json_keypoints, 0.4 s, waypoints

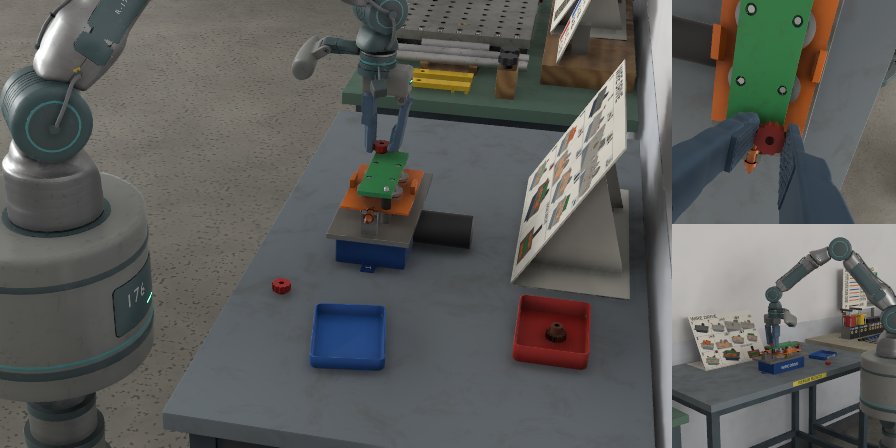R 479 348 145, 0 -1 -100, -100 3 0, 26. Base. Camera 867 -1450 941, -22 86 -46, 97 25 2
{"arm": {"points": [479.1, 349.8, 265.1, 501.9, 347.4, 145.1, 455.9, 348.9, 145.1]}, "base": [0.0, 0.0, 0.000]}

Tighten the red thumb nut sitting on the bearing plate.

{"arm": {"points": [486.2, 359.0, 265.5, 491.8, 350.6, 145.5, 481.1, 367.9, 145.5]}, "base": [0.0, -0.2, 0.000]}
